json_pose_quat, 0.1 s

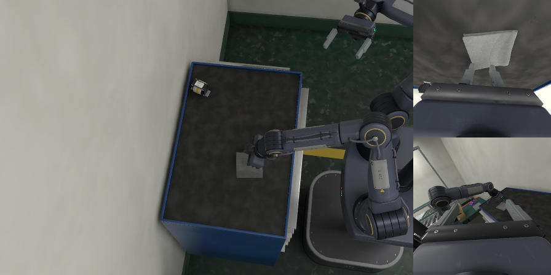R 272 -302 329, 44 89 -7, 84 -44 -32, 110. L 552 17 43, 44 -3 -90, 6 100 -1, 34. Camera 471 589 1667, 14 -36 -92, -98 -16 -8
{"right": {"position": [0.272, -0.302, 0.329], "rotation": [0.448, -0.675, -0.280, -0.515], "gripper": 0.110}, "left": {"position": [0.552, 0.017, 0.043], "rotation": [0.224, 0.030, 0.974, -0.011], "gripper": 0.034}}

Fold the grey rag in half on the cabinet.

{"right": {"position": [0.272, -0.302, 0.328]}, "left": {"position": [0.567, 0.001, 0.047], "rotation": [0.189, -0.035, 0.981, 0.002], "gripper": 0.036}}
